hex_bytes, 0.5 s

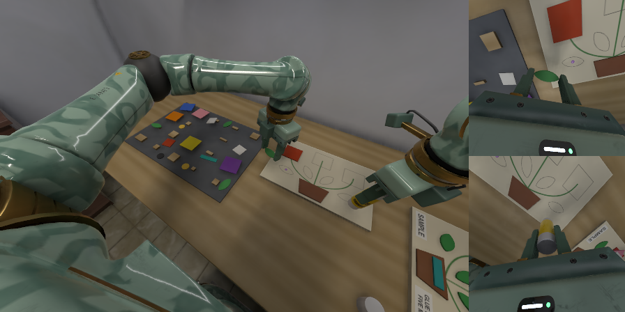R 284 302 157, 2 99 14, 95 -6 32, 29. L 111 351 330, 0 100 1, 50 0 -87, 49. Base. Head 32 49. Camera 412, 0 75 66, 100 0 0

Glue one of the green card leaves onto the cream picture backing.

800800800800800800D41928A6893380880049E927800800800800800
